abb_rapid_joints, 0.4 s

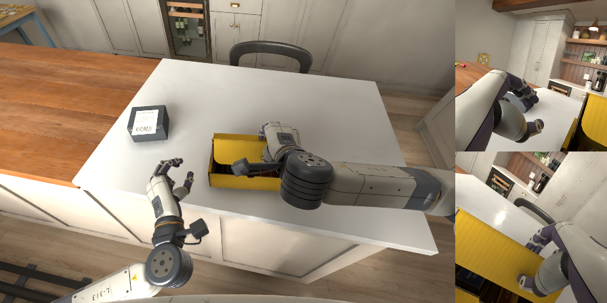R joints 56 43 -78 139 3 -94 87, 476 -96 159, 41 9 -91, 91 -5 40, 41, tips 15 20 124, 23 76 125, 7 76 125, -10 40 63, -21 39 57. L joints 0 33 -60 132 -71 -79 128, 426 113 131, 87 -30 -39, -48 -71 -52, 26, tips 15 -26 125, 23 -67 126, 7 -67 125, -10 -39 65, -21 -39 59. Torso joints 927. Base. Head 0 52. Camera 124 1 592, 62 0 -79, 0 -100 0
T_ROB_R: MoveAbsJ [56.0,42.5,-78.4,138.8,3.2,-93.6,87.2], vmax, fine, tool0;
T_ROB_R: g_MoveTo 40.6;
T_ROB_R: Set_thumb [15.3,20.5,124.3];
T_ROB_R: Set_index [23.3,75.8,125.2];
T_ROB_R: Set_middle [6.6,76.3,124.8];
T_ROB_R: Set_ring [-9.6,40.1,62.9];
T_ROB_R: Set_little [-21.1,39.1,56.7];
T_ROB_L: MoveAbsJ [-0.1,33.4,-59.9,132.0,-71.5,-78.6,127.7], vmax, fine, tool0;
T_ROB_L: g_MoveTo 26.1;
T_ROB_L: Set_thumb [14.8,-26.0,124.6];
T_ROB_L: Set_index [23.4,-67.0,125.6];
T_ROB_L: Set_middle [6.9,-67.0,125.1];
T_ROB_L: Set_ring [-9.8,-39.3,65.0];
T_ROB_L: Set_little [-21.5,-39.0,59.4];
Set_torso [927.5];
Set_base [0.0,0.0,0.0];
Set_head [0.0,52.0];

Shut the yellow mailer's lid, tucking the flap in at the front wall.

T_ROB_R: MoveAbsJ [48.1,43.5,-89.6,137.5,-27.4,-90.8,93.5], vmax, fine, tool0;
T_ROB_R: g_MoveTo 23.2;
T_ROB_R: Set_thumb [15.1,23.5,123.9];
T_ROB_R: Set_index [23.1,72.7,124.6];
T_ROB_R: Set_middle [6.7,73.6,124.6];
T_ROB_R: Set_ring [-9.6,40.6,62.1];
T_ROB_R: Set_little [-20.5,39.5,55.9];
T_ROB_L: MoveAbsJ [3.0,43.2,-60.5,133.8,-71.0,-76.0,110.4], vmax, fine, tool0;
T_ROB_L: g_MoveTo 29.1;
T_ROB_L: Set_thumb [15.3,-25.8,124.2];
T_ROB_L: Set_index [23.4,-69.2,125.6];
T_ROB_L: Set_middle [6.6,-69.2,125.1];
T_ROB_L: Set_ring [-9.8,-39.8,65.5];
T_ROB_L: Set_little [-21.0,-38.9,59.5];
Set_base [0.0,0.1,0.0];
